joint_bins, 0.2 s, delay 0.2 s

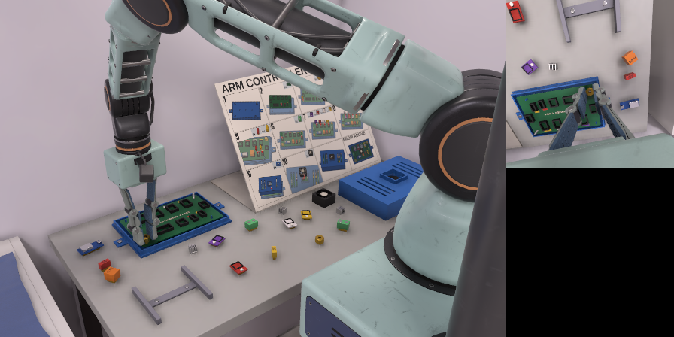R joints -35 63 -34 82 42 48 162, 591 134 43, 0 0 -100, -9 100 0, 16. Torso joints 408. Base. Camera -210 449 598, 72 -52 -45, -59 -81 -1

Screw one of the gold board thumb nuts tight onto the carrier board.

128 128 128 129 128 127 127 49 128 128 128 128
